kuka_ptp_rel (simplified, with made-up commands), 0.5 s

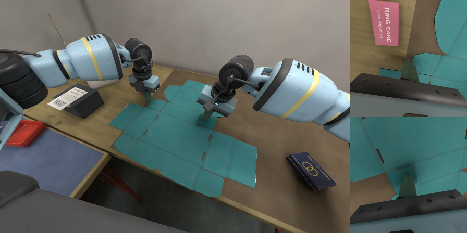R joints 118 20 -84 87 -93 81 -101, 562 -23 21, 5 22 -97, 22 95 23, 0. L joints 125 34 -96 76 -87 86 -150, 618 230 13, 0 0 -100, -21 -98 0, 0. Torso joints 316. Base. Head 13 48. Camera 218 17 395, 65 15 -75, 22 -98 0

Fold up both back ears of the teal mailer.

L: PTP_REL {A1 0.82, A2 -0.47, A3 0.46, A4 0.40, A5 0.41, A6 1.02, A7 0.88}
